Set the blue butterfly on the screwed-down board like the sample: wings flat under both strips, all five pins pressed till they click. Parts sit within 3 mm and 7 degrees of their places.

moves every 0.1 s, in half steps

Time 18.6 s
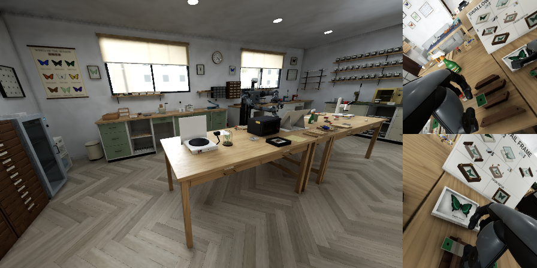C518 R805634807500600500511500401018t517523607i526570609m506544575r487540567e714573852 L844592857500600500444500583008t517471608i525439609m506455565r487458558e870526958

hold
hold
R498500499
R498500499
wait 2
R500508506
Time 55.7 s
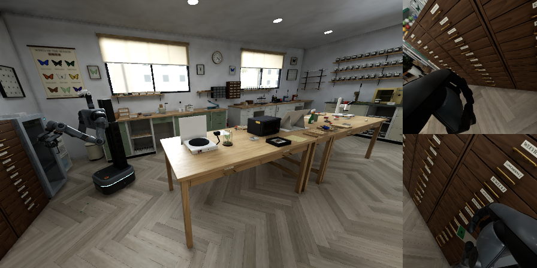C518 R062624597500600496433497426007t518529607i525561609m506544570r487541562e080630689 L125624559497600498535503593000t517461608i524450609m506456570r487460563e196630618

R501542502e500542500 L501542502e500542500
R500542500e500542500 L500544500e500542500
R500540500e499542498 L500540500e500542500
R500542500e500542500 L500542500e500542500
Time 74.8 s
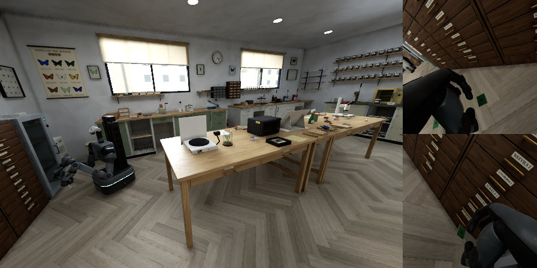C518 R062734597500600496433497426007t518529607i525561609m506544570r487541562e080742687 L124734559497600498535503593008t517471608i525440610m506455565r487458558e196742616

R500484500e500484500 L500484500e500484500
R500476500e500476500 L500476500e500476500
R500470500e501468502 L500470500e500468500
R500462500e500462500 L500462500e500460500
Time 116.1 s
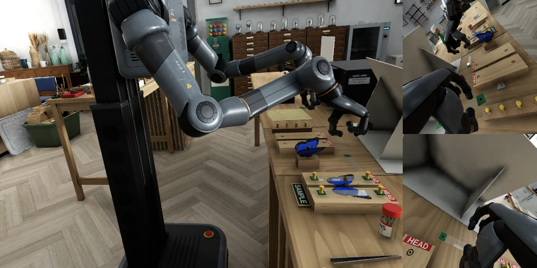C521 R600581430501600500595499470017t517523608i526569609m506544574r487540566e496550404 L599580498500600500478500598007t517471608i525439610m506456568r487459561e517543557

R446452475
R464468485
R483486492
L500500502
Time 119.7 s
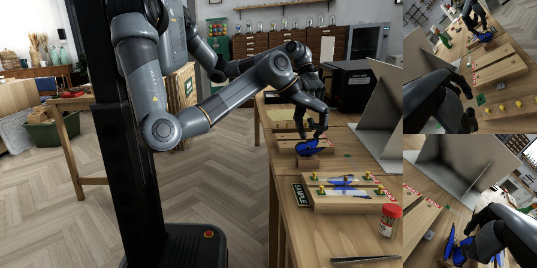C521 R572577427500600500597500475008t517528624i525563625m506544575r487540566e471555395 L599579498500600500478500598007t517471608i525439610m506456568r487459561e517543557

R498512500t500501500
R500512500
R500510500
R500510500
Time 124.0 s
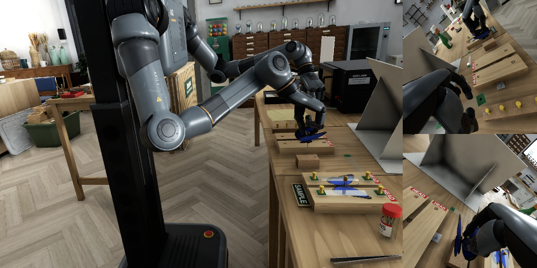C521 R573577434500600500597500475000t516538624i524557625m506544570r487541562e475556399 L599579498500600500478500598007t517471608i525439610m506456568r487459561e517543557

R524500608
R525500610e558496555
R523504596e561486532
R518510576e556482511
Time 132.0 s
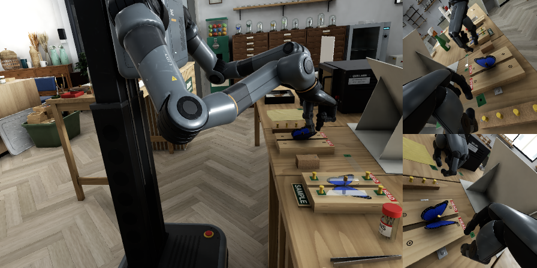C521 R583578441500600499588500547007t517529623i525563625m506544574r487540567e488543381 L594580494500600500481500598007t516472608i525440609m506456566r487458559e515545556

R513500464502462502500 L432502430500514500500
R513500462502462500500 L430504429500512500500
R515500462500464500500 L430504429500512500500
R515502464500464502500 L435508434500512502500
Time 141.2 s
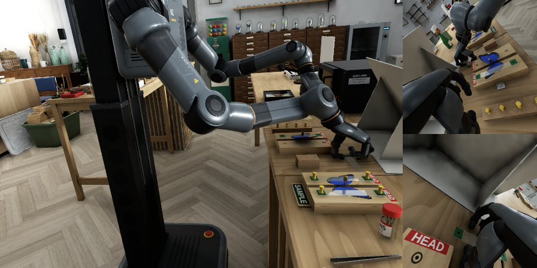C521 R606603433500600500595500469018t517522607i526570608m506544575r487540567e500547404 L599579498499600500478500597017t517477608i526431609m506456575r487459567e517543557

R500510500
hold
Rt500500501
hold
Rt500502501i500498501
Rt500505501i500496501
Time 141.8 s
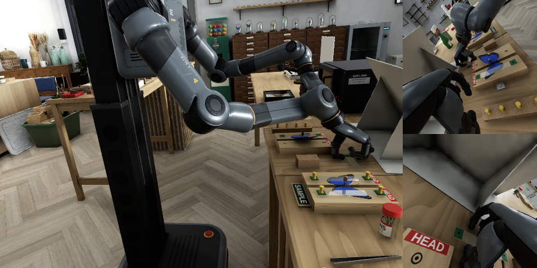C521 R606603433500600500595500469017t517523607i526569608m506544575r487540567e500547404 L599579498499600500478500597017t517477608i526431609m506456575r487459567e517543557

hold
Ri499495500
Ri499495500
Rt500502500
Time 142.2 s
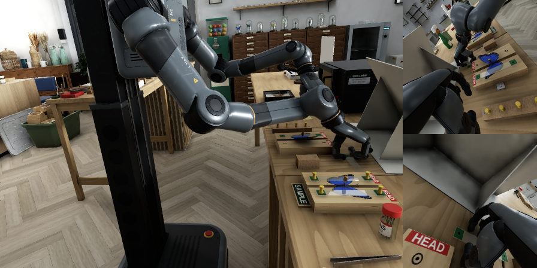C521 R606603433500600500595500469010t517527607i525563608m506544575r487540567e500547404 L599579499499600500478500597017t517477608i526431609m506456575r487459567e517543557

Rt500502500i499496500
Rt500503500i499496500
Rt500503501i499496501
Rt500501500i500499500m500500499
Rt501503499i500498498m500500497r500500498
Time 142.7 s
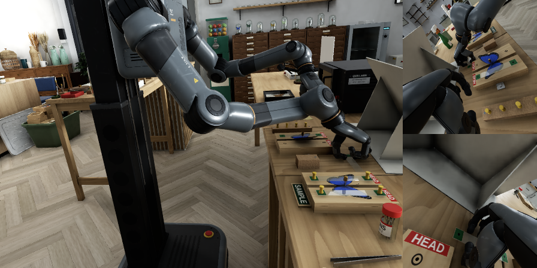C521 R607603433501600500595500469008t517528607i525561609m506544575r487540567e500547404 L599579499499600500478500597017t517477608i526431609m506456575r487459567e517543557

Rr500500497
Rt501504499i500496498m500500497r500500497
Ri500495499m500500497r500500497
hold
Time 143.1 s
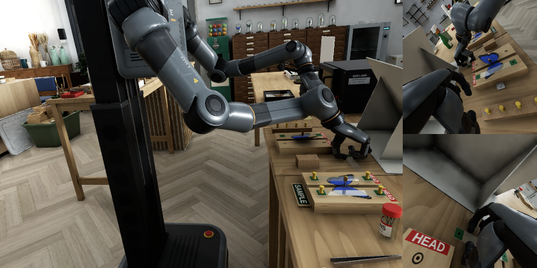C521 R606603433500600500595500469007t517529607i525561608m506544571r487540563e500547404 L599579499499600500478500597017t517477608i526431609m506456575r487459567e517543557

Rm500500497r500500497
hold
Rm500500497r500501497
Lt500502503i500496505
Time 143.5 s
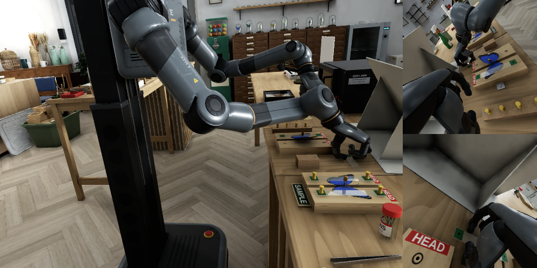C521 R606603433501600500595500469007t517529607i525561609m506544567r487541559e500547404 L599579499499600500478500597017t517477608i526430609m506456575r487459567e517543557

Rm500500497 Lt500511512i501485514
Lt499525515i502473515
Lt500530510i503471507
Lt501523502
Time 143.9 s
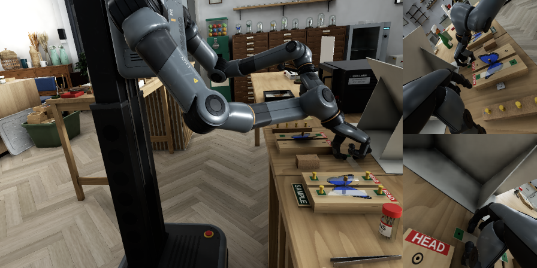C521 R606603433501600500595500469007t517529607i525561609m506544565r487541559e500547404 L599579499499600500478500597061t516505623i529399625m506456575r487459567e517543557

Lt501511499
Lt500505499
Li500499500
hold
R500508498 Lt500498501i499507502
R500502498 Lt500493502i499512502
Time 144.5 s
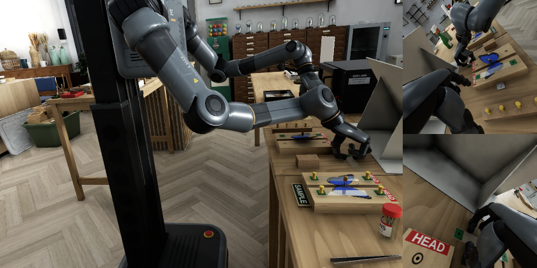C521 R606603433500600500595500469007t517529607i525561609m506544565r487541559e500547404 L599579499499600500478500597070t517512622i529396624m506456575r487459567e517543557

R500496498 Lt500488502i499511501
R500488498 Lt500487501i499510500
R500476500 Lt500491500i499509499
R498458500e504494487 Li499509500
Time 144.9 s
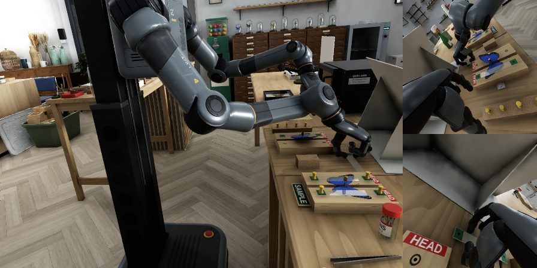C521 R606601433500600500595500469007t517529608i525561609m506544565r487541559e500547404 L599579498499600500478500597047t517497625i527412625m506456575r487459567e517543557

R498442500e506492483 Lt500495499i499510500
R496424503500496500500e506490481 Lt500491500i499512500
R491414507500488500500 Lt500490500i499511500
R481432513500476502500 Lt500491500i499512500
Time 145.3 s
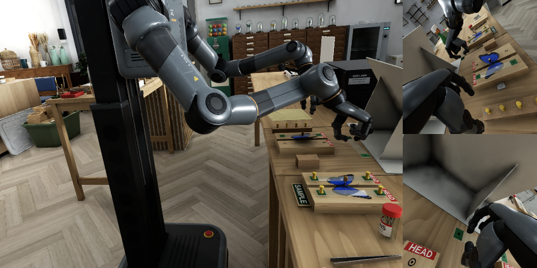C521 R605585434500600500596500472007t517529608i525561609m506544565r487541559e501546399 L599579498499600500478500597032t517489624i526426625m506456575r487459567e517543557

R474462518500466502500 Lt500493500i499511500
R470486518500462500500 Lt499492500i499507500
R470496518500462500500 Lt500491499i500504499
R470500520500462500500 Lt500489499
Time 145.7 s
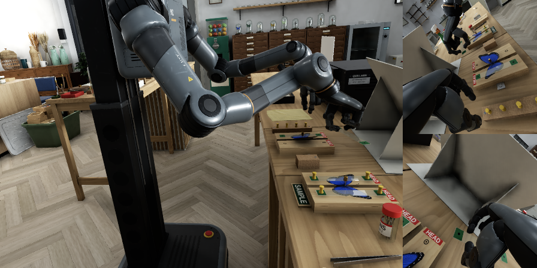C521 R599580437500600500600500498007t517529608i525561609m506544565r487541559e497545394 L599579498499600500478500597017t517480624i525436625m506456575r487459567e517543557

R470500520500462500500 Lt500499499i500503499
R470500520500462502500 Lt500498499i499506498m500500498r500500497
R470500520500462502500 Lt500497500i500500501m500500501r500501500
R470500520500462500500 Lt500497501m500500501r500500501
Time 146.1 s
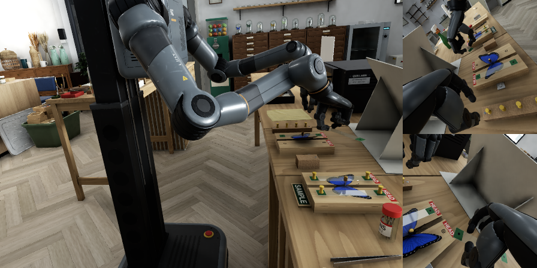C521 R593580442500600500596500526007t517529608i525561609m506544565r487541559e494544388 L599579498499600500478500597010t517475623i525440624m506456574r487460565e517543557

R470500520500462500500 Lt500497501
R470500520500462502500 Lt500499500i500501499
R470500520502462502500e500480472 Lt500498500i500499500
R470500520502460500500e500480472 Li500499500
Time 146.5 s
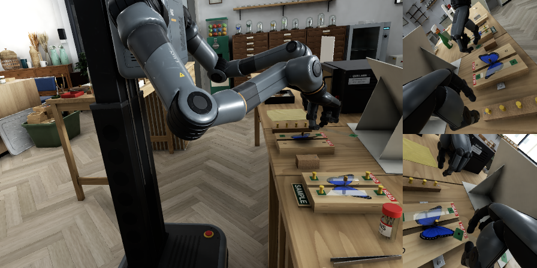C521 R586580446500600500585500553007t517529608i525561609m506544565r487541559e493541383 L599579498499600500478500597008t517472624i525438625m506456575r487460567e517543557

R470500518500462500500
R470500518500462502500
R470500520500462502500
R471498522500462500500
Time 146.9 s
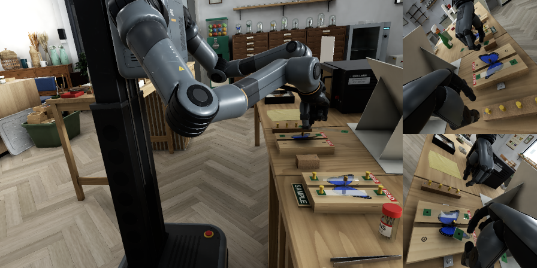C521 R580581450500600500567500575007t517529608i525561609m506544565r487541559e493538379 L599579498499600500478500597008t517471624i525437625m506456575r487459567e517543557

R470498520500462500500
R470500520500462502500
R470504518500462502500
R472516518500464500500
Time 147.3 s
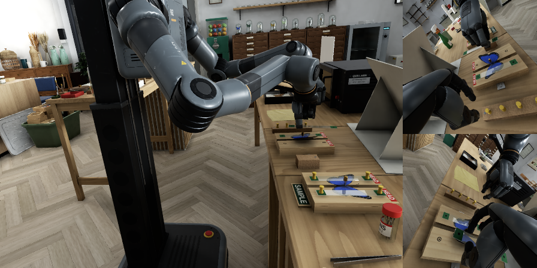C521 R573581454500600500543500590007t517529608i525561609m506544565r487541559e495535377 L599579498499600500478500597008t517471624i525437625m506456575r487459567e517543557

R476530515502470500500
R487542510502482502500
R496546503
R500534498
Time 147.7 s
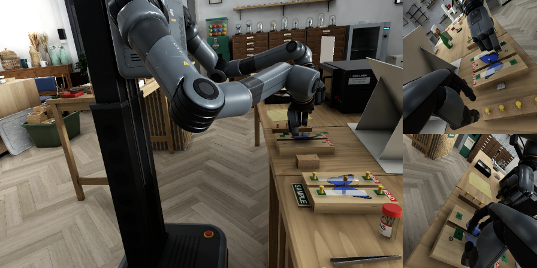C521 R570589456500600500529500596007t517529608i525561609m506544565r487541559e496536378 L599579498499600500478500597008t517471624i525437625m506456575r487459567e517543557

R498520500
Rt500503499m500501500r500501499
R500502500
hold
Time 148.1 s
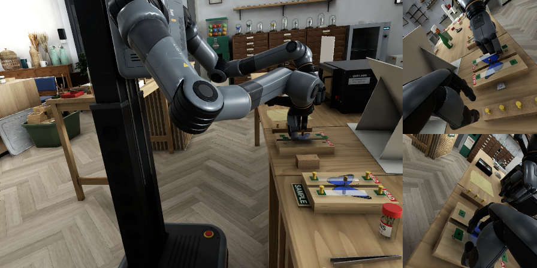C521 R570591456500600500530500596008t517529608i525561609m506545565r487542558e495537379 L599579498499600500478500597008t517471624i525437625m506456575r487459567e517543557

hold
R500500500
hold
hold
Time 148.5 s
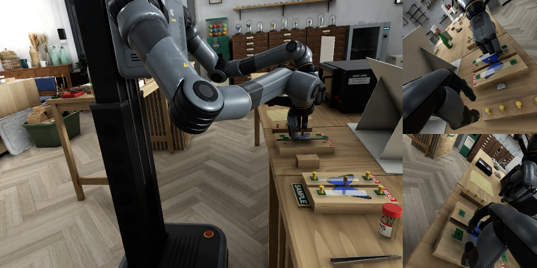C521 R570591456500600500530500596008t517529608i525561609m506545565r487542558e495537379 L599579498499600500478500597008t517471624i525437625m506456575r487459567e517543557

R498508502500502500500
R498516502
R498518502500502500500
R500514500
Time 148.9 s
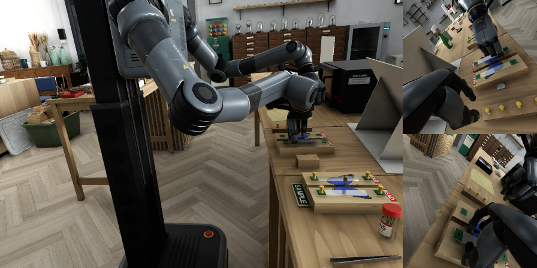C521 R570594457499600500531500595008t517529608i525561609m506545565r487542558e495538379 L599579498499600500478500597008t517471624i525437625m506456575r487459567e517543557

R500510500
R500506500
R498504500
hold
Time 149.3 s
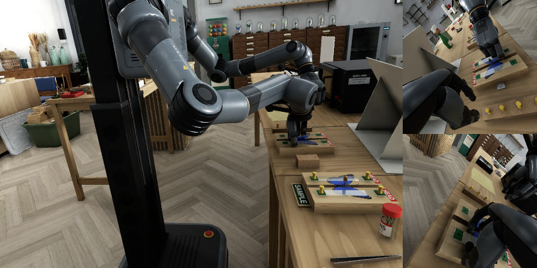C521 R570596457500600500531500595008t517529608i525561609m506545565r487542558e495538380 L599579498499600500478500597008t517471624i525437625m506456575r487459567e517543557

R500500500
hold
Rt500502499i500497498
Rt500501500i500499500
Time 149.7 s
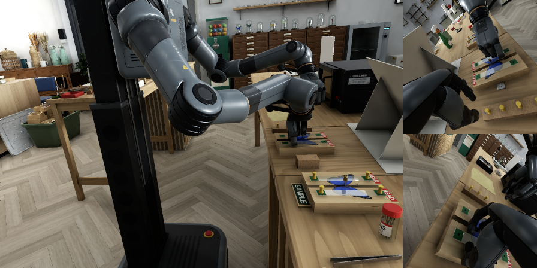C521 R570596457500600500531500595008t517528608i525561609m506545565r487542558e495538380 L599579498499600500478500597008t517471624i525437625m506456575r487459567e517543557

Rt500499500i500501500
Rt500498500i500502500
Rt500497500i500503500
Rt500494500i501508500m500499504r500499504
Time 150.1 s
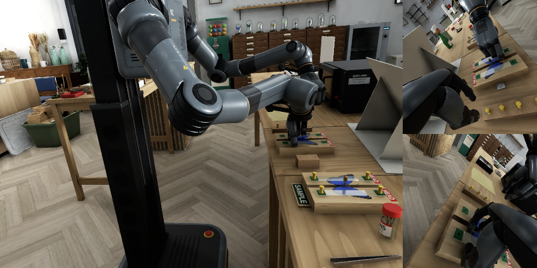C521 R570596457500600500531500595011t517526608i525563609m506545565r487542558e495538380 L599579498499600500478500597008t517471624i525437625m506456575r487459567e517543557

Rt500497500m500499507r500498506
Rm500499507r500498506
Rm500500505r500499505
Rm500500503r500500503
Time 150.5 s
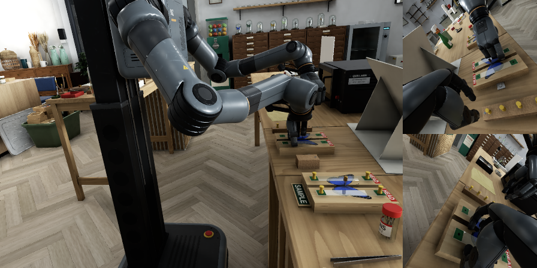C521 R570596457500600500531500595016t517524608i526569609m506543573r487540565e495538380 L599579498499600500478500597008t517471624i525437625m506456575r487459567e517543557

hold
Rm500500501
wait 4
R500498500 L500500500500498498500
R500490500 L498502500500488498500
R500478500 L496504501498478500500e475518495
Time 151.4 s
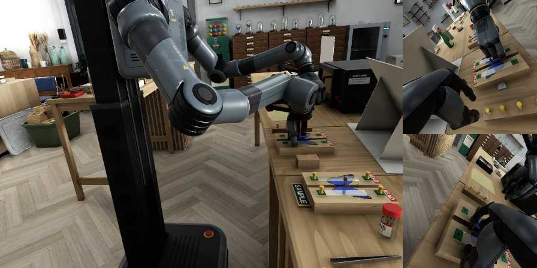C521 R570595457500600500531500595016t517524608i526569609m506543574r487540566e495538380 L599580498500600500474500597008t517471624i525437625m506456575r487459567e516544558

R498462500 L496506501496470499500
R500448498 L496506501496464499500
R507440489500502502500 L496506503498462498500
R513440476500504502500 L496506501498462498500
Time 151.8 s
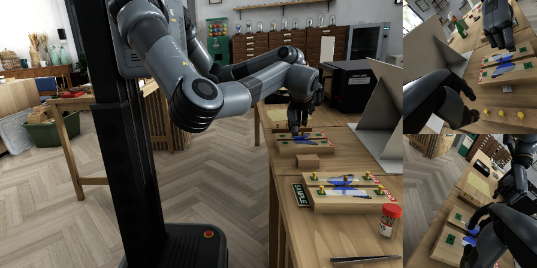C521 R570585456499600500531500595016t517524608i526569609m506543574r487540566e496535377 L598581499501600497451503587008t517471624i525437625m506456575r487459567e509548557

R528458450498508500500 L496506501496462499500
R541480430500510500500 L494506501496462499500
R550496417500512500500 L494506501498462498500
R551500413500512500500 L496508501498464498500
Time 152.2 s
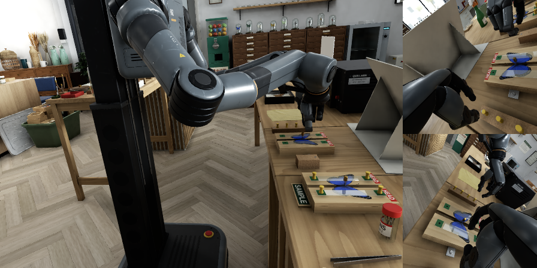C521 R578579442499600500538500592016t517524608i526569609m506543574r487540566e496530373 L597582499503600495429505570008t517471624i525437625m506456575r487459567e501553554

R549500415500512500500 L496514501496464499500
R544498422500510500500 L496520501496466499500
R533498441500508498500 L498528500498480498500
R521498463500506498500 L498530500500492498500
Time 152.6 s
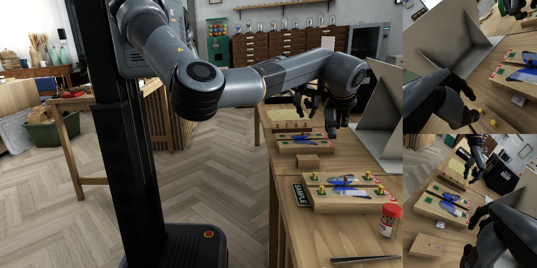C521 R588579426500600500545500589016t517524608i526569609m506543574r487540566e497527371 L597586499505600494415508552008t517471624i525437625m506456575r487459567e494556549

R510502483 L500520500
R503500496 L500508500
hold
hold
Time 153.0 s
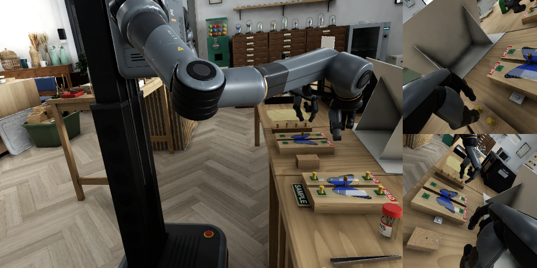C521 R589579424500600500546500589016t517524608i526569609m506543574r487540566e497527371 L597589499506600494415508551008t517471624i525437625m506456575r487459567e493557549

L500508502
L501518504
L499522504
L498520502
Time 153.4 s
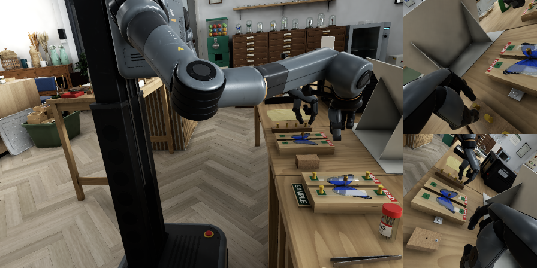C521 R589579424500600500546500589016t517524608i526569609m506543574r487540566e497527371 L597592499506600494415508551008t517471624i525437625m506456575r487459567e493557549

L500514500
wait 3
Lt500499500
Lt500495500i500505500
hold
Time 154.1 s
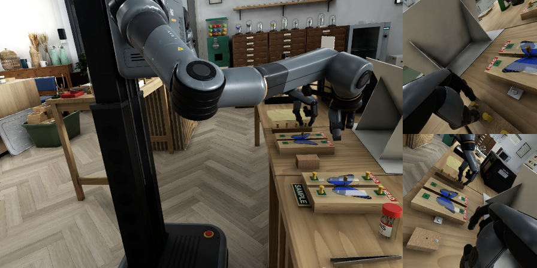C521 R589579424500600500546500589016t517524608i526569609m506543574r487540566e497527371 L597594499506600494415508551006t517470624i525438625m506456575r487459567e493557549

Lt500495500i500506500
Lt500495500i500506500
Lt500495500i500506500
Lt500495500i499506500
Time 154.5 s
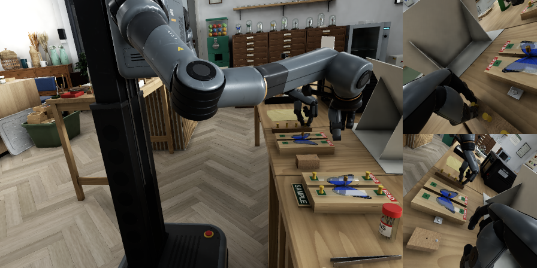C521 R589579424500600500546500589016t517524608i526569609m506543574r487540566e497527371 L597594499506600494415508551000t517465624i524444626m506456575r487459567e493557549

Lt501497499i500505498m500500499r500500499
Lt501496498i500505497m500500497r500500497
hold
Lm500500497r500500497
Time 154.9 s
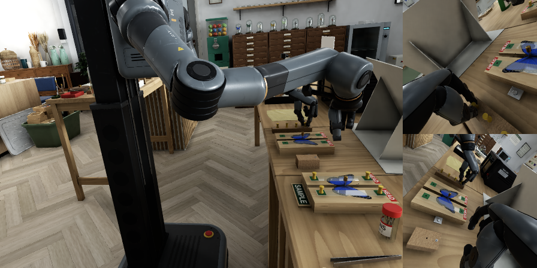C521 R589579424500600500546500589016t517524608i526569609m506543574r487540566e497527371 L597594499506600494415508551000t517464623i524446625m506456573r487459565e493557549

Lm500500497r500500497
hold
hold
L500490500
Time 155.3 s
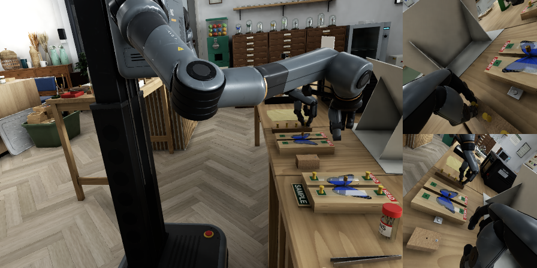C521 R589579424500600500546500589016t517524608i526569609m506543574r487540566e497527371 L597594499506600494415508551000t517463623i524445625m506456570r487459562e493557549

L500478500
L500466500
L500460498
L500462482500500502500
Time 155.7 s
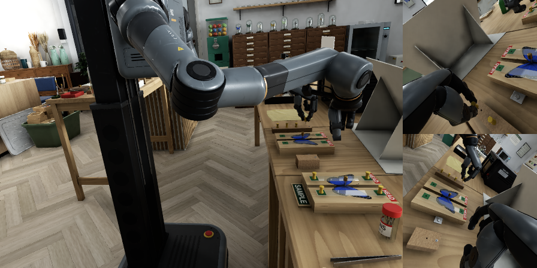C521 R589579424500600500546500589016t517524608i526569609m506543574r487540566e497527371 L597587499506600494415508551000t517463623i524445625m506456570r487459562e494556549

L499468460501500504500
L499482430499500506500
L498494407499502506500
L498500395499502506500e539494461
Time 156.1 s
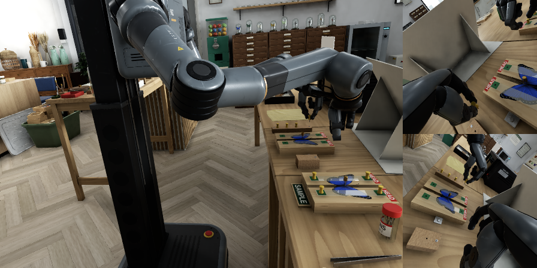C521 R589579424500600500546500589016t517524608i526569609m506543574r487540566e497527371 L596583486502600493415505552000t517463623i524445625m506456570r487459562e499556543

L498500393499500506500e549486475
L498502395497500506500e554480479
L497502400497500506500e555476477
L497504414499500506500e549476477
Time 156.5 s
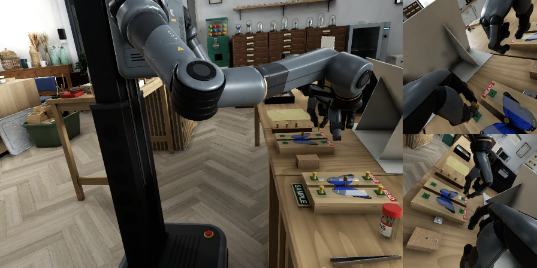C521 R589579424500600500546500589016t517524608i526569609m506543574r487540566e497527371 L596584463497600492415501552000t517463623i524445625m506456570r487459562e510552537

L499508432499500504500e540478485
L499516462e521488493
L500520488
L500516500
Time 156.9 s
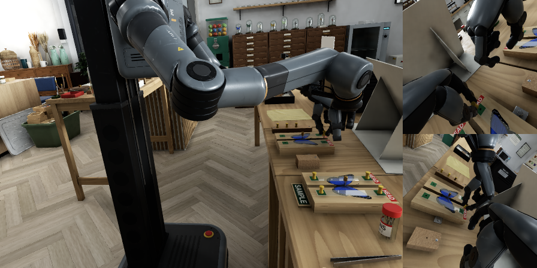C521 R589579424500600500546500589016t517524608i526569609m506543574r487540566e497527371 L596587454495600492415500552000t517463623i524445625m506456570r487459562e516549535

L498508500
hold
L500500500
hold
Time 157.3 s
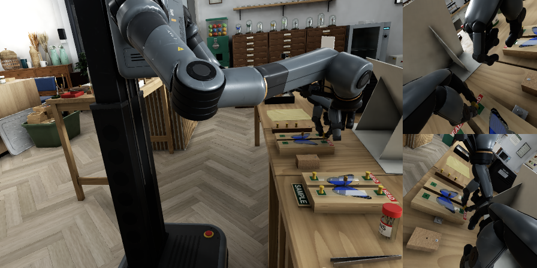C521 R589579424500600500546500589016t517524608i526569609m506543574r487540566e497527371 L596588454495600492415500552000t517463623i524445625m506456570r487459562e515550535

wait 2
L502502500
hold
L502502500
L500502500
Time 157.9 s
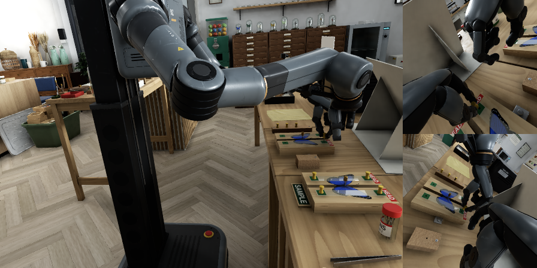C521 R589579424500600500546500589016t517524608i526569609m506543574r487540566e497527371 L596588454495600492415500552000t517463623i524445625m506456570r487459562e516550534

L500502500
hold
hold
L500502500
L500506500
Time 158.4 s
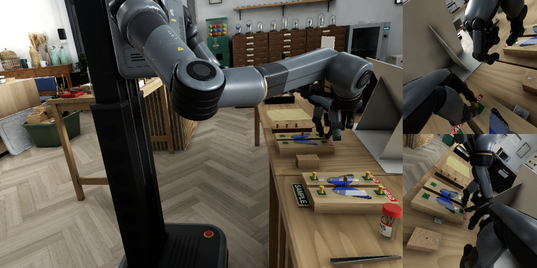C521 R589579424500600500546500589016t517524608i526569609m506543574r487540566e497527371 L596589454495600492415500552000t517463623i524445625m506456570r487459562e516550534

L500508500
L500510500
L500510500
L498508500
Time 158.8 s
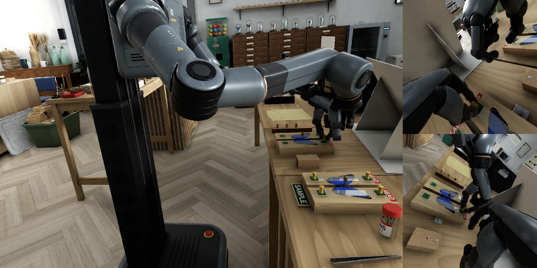C521 R589579424500600500546500589016t517524608i526569609m506543574r487540566e497527371 L596590454495600491415500552000t517463623i524446624m506456570r487459562e515550534

hold
L500504500
hold
hold
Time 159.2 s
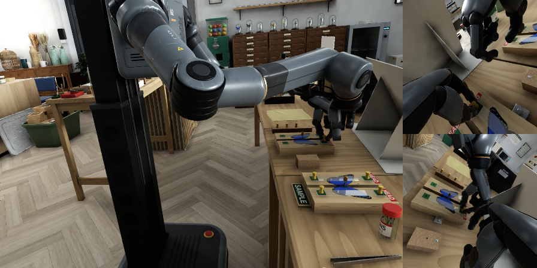C521 R589579424500600500546500589016t517524608i526569609m506543574r487540566e497527371 L596591453495600491415500552000t517463623i524446624m506456570r487459562e515550534

hold
L500502502
hold
Lt501498500i500502500m500500499
